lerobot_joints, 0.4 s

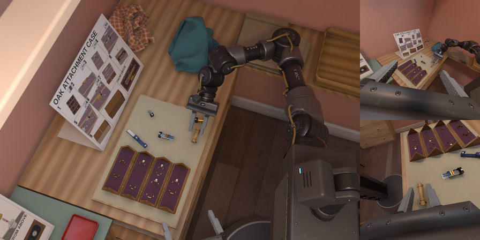R joints 37 81 -41 117 -58 25 -132, 409 -356 57, 13 71 -70, 98 -19 0, 32. L joints 125 56 -76 144 -42 1 -44, 387 90 409, 42 -83 -37, -90 -42 -8, 110. Torso joints 632. Camera 381 379 1461, 6 -48 -88, -99 -15 2
{"right_j1.pos": 37.5, "right_j2.pos": 80.8, "right_j3.pos": -40.7, "right_j4.pos": 116.6, "right_j5.pos": -57.8, "right_j6.pos": 25.0, "right_j7.pos": -131.6, "right_grip.pos": 29, "left_j1.pos": 125.2, "left_j2.pos": 55.6, "left_j3.pos": -76.0, "left_j4.pos": 143.8, "left_j5.pos": -41.6, "left_j6.pos": 0.8, "left_j7.pos": -44.4, "left_grip.pos": 100, "t1.pos": 632.4}

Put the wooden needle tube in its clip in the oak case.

{"right_j1.pos": 35.0, "right_j2.pos": 79.5, "right_j3.pos": -42.3, "right_j4.pos": 115.4, "right_j5.pos": -56.0, "right_j6.pos": 23.3, "right_j7.pos": -134.3, "right_grip.pos": 29, "left_j1.pos": 125.2, "left_j2.pos": 55.6, "left_j3.pos": -76.0, "left_j4.pos": 143.8, "left_j5.pos": -41.6, "left_j6.pos": 0.8, "left_j7.pos": -44.4, "left_grip.pos": 100, "t1.pos": 632.5}
